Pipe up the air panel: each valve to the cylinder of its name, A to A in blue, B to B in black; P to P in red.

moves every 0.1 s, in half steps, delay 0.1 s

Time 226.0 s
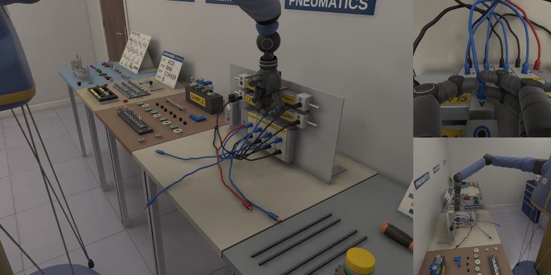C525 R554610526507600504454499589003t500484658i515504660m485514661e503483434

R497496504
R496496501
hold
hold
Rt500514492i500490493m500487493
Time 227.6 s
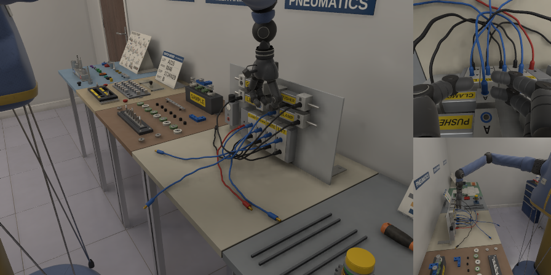C525 R549599521507600503461500592027t500475658i515523660m485525660e501478425

R452434427498532502500
R456450417498532502500
R467474403500534502500e468486418
R481502396500534502500e467494422
R492524398500534502500e469516424
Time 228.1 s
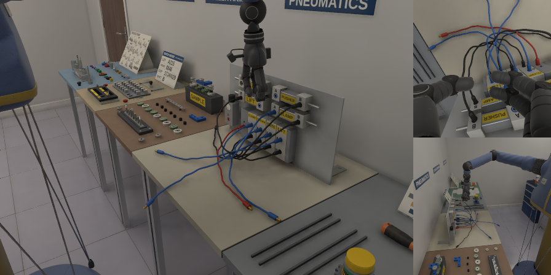C525 R537585500507600502490499599026t500475658i515523660m485524660e493471402

R500542402500532502500e473532435
R507550406500532502500e472538437
R509552406498532502500e473546441
R509552408498532500500e472544445
R508554410500532500500e470536447
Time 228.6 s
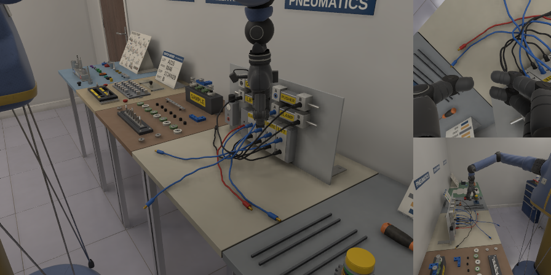C525 R538596473506600499521499598026t500475658i515523660m485524660e485479383

R507564416500532500500e474532456
R505574427500532500500e482530470
R504584442500532500500e491530484
R503592454500532500500e500530500
R503598466500532500500
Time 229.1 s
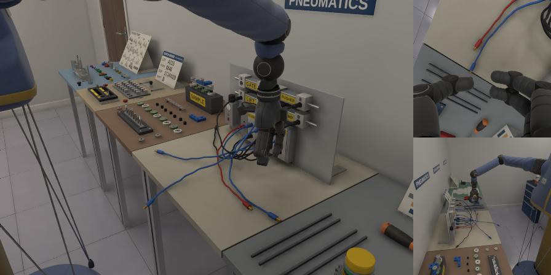C525 R541616452504600498549500587026t500475658i515523660m485524660e479488373

R501600476500532498500
R498592481500528498500
R497580485500524498500
R498562491500518498500
R497548493500510498500
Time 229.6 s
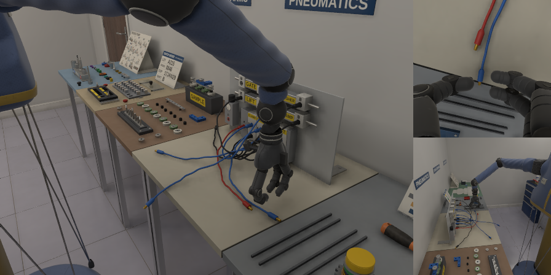C525 R542642444503600496571500570026t500475658i515523660m485524660e482496377

R496524497
R498504500
hold
hold
R498514502500502500500t500504500i500496500m500495500
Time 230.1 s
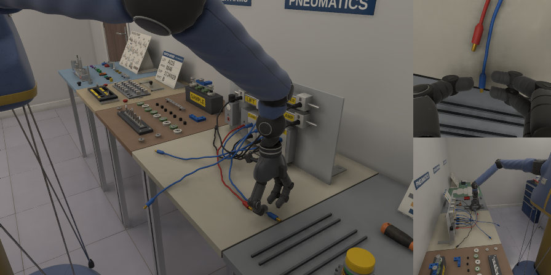C525 R542649443504600496574500567026t500475658i515523660m485524660e483499379

R500532502500504500500
R500536502500504500500t500504500i500496500m500495500
R500526502t500503500i500496500m500495500
R496512501t500503500i500496500m500495500
Rt500503500i500496500m500495500
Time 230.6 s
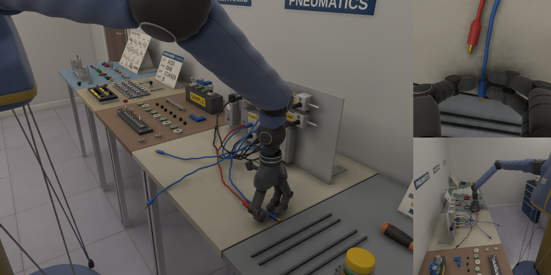C525 R542657443503600496576500565017t500479658i515519660m485518660e485502382

Rt500503500i500496501m500495500
Rt500499500i500496501m500500501
R498498502t500498500i500496501m500501500
Ri500496500
Ri500495500
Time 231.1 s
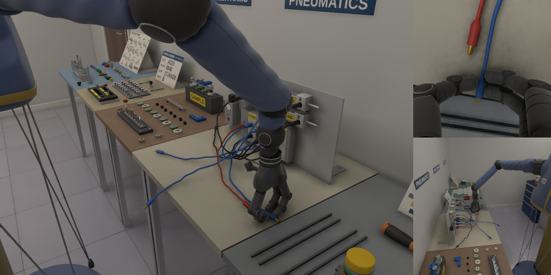C525 R542657444503600496576500565011t500480658i515513660m485515661e485502382

hold
Ri500496501
Ri500496501
Ri500496500
Ri500495500
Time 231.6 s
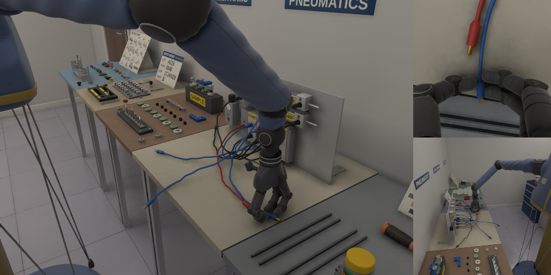C525 R542657444503600496576500565010t500479658i515508660m485516660e485502382

Rt500504499i500499499m500498499
R496496499t500507498i500497498m500495498
R496484499t500510496i500495497m500493497
R496464501500498500500
R491442506500488500500t500505498i500496498m500495498
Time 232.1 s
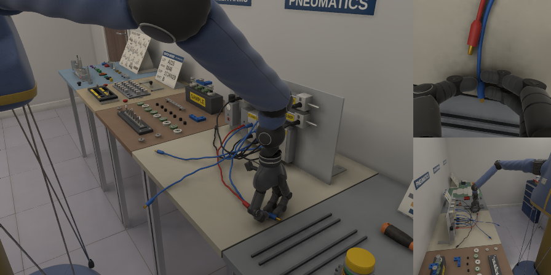C525 R542656443503600496576500565006t500482658i515506660m485515660e484502381

R483426515500478500500e488472479
R461426529500470500500e491472484
R443430548500464500500t500506498e494476489
R429440557500462502500t500507497i500495497m500493497
R424448560500462502500i500494497
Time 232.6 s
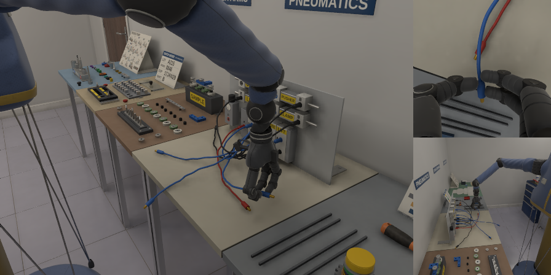C525 R534639450505600498560499580006t500482659i515506660m485515661e481495375

R422452562500462502500t500508496i500493496m500492496
R420454561500462502500t500509495m500491496
R424450564500462502500e511486517
R433446568500464502500i500493496e517482526
R454436572500464502500e523476537
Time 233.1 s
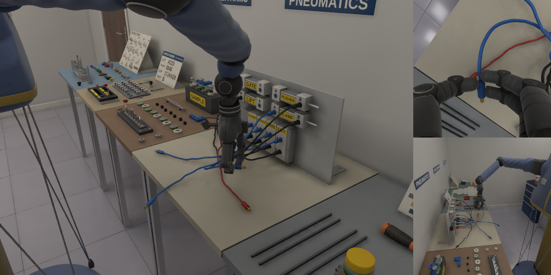C525 R514626467505600499528499596005t500483658i515506660m485515661e481492376

R478426575500462502500e524474540
R506420571500462502500e524468542
R523418566500462502500e524464544
R534418564500462502500t500507497m500492496e523464548
R536420563500464502500t500505498i500495497m500494497e521464545
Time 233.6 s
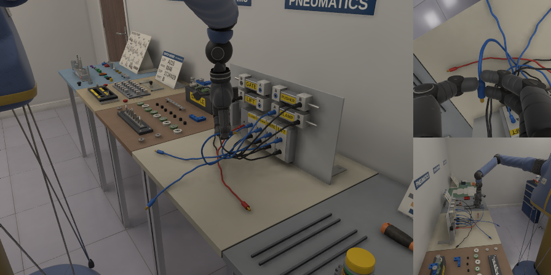C525 R512607486504600501492499600005t500483658i515506660m485515661e488483387

R538418565500462502500t500504499i500496498e522464552
R540422563500464500500t500505498i500495497e521462557
R551436568500470500500t500506497i500494496m500493496e522452570
R561454572500476500500t500508496m500492496e524448583
R567482569i500492495e525470587
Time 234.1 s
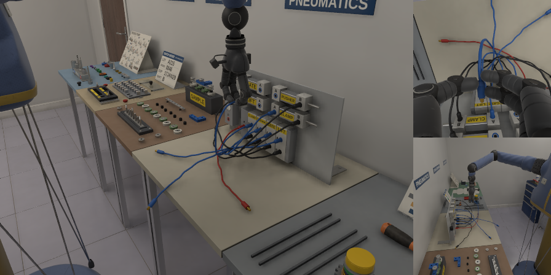C525 R524587503502600502460499592006t500483658i515507661m485515661e494471403

R569508561t500509496m500491496e524496581
R565524550500500498500
R555526538
R539524528i500492495
R525516519
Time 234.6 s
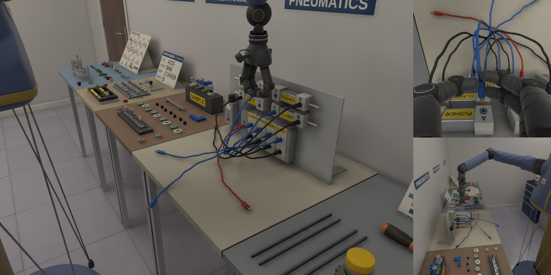C525 R542589519502600502455499589005t500484658i515506661m485515661e499468423

R512506511
Rt500507497i500493496
Rt500505498i500495497m500494497
Rt500504498
R498498502
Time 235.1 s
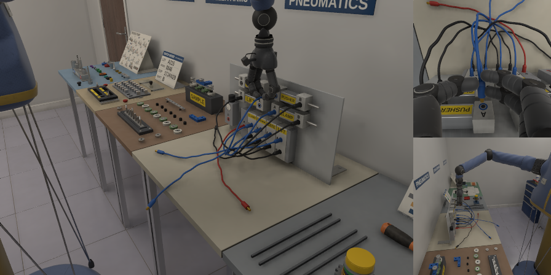C525 R546592521503600502455499589005t500483658i515507661m485515661e501470427

R503500507t500504498
R510500512500502498500
R511500515501502496500
R508500512503502496500
R505502507
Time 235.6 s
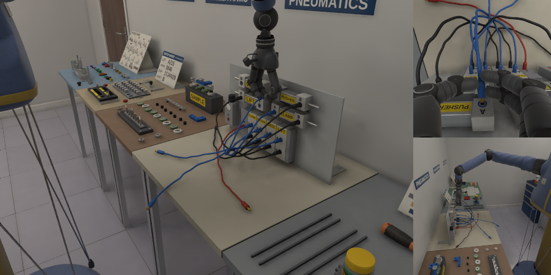C525 R549593523504600502456499590006t500483658i515507661m485515661e501471429

R504502503
R501502504
R501502504
R503500505
R505496505
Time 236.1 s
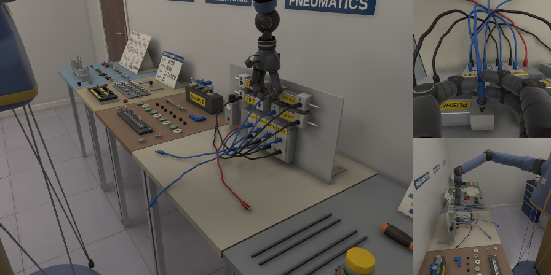C525 R550594525505600504456499590006t500483658i515507661m485515661e501472430

Re501496513
Rt500505498
Rt500506497i500494496m500493497
Rt500507497i500493496
Rt500509496i500491495m500491496
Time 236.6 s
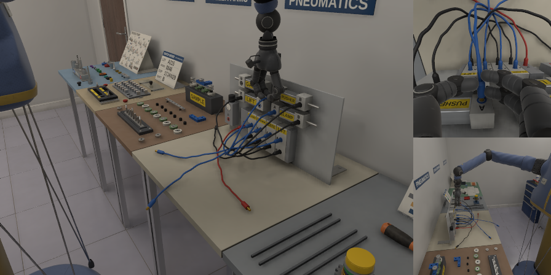C525 R551594525505600503456499590005t500483658i515507661m485514661e501471431

R500498502500498500500t500514493i500487492m500487494
R500498502500496498500t500516491i500486490m500485492
R504496503500494498500t500516491
R507496506498492498500
R511496508
R512496511
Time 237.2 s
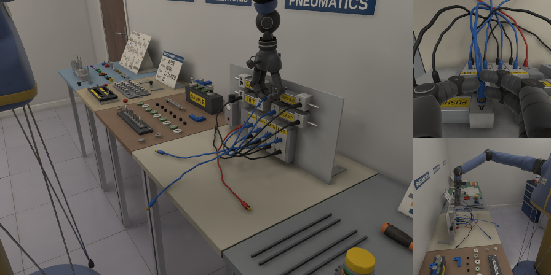C525 R552594525506600504452500588003t500484658i515505661m485514660e501471432

R514494511
R516494513
R518496514
R516498513500500500500
hold
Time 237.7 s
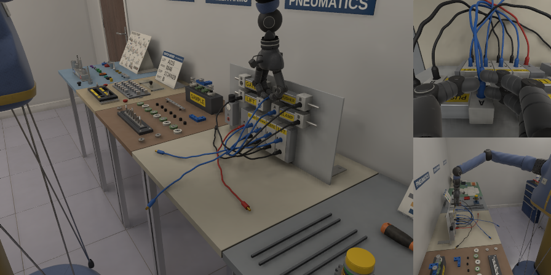C525 R554594526506600503452500588003t500484657i515505661m485514660e502471434

R512496511
R507496507
R500496502
R496496501
R494496499
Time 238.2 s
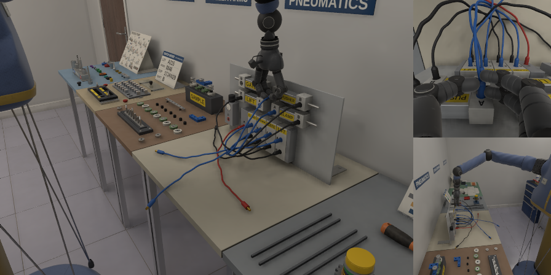C525 R554594526506600504452500588003t500484657i515505661m485514660e502471433

hold
hold
R496498501t500513493i500489492m500487493
R498498502t500505497i500501496m500496496
Rt500494501i500513499m500506499
R496498501t500491502i500517499m500509499
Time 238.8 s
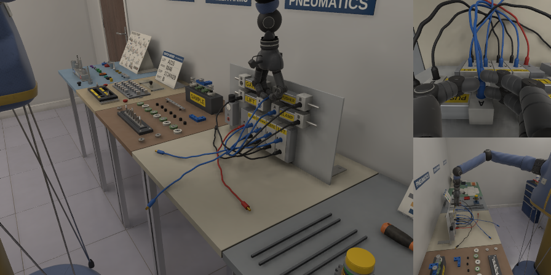C525 R553594526506600504452500588004t500484657i515507661m485514660e502471432

R494496499t500490503i500515500m500509500
R492492498t500494501i500509501m500506501
R489476496i500503500m500502500
R481462494500498500500t500500499
R459458490500484500500i500499500
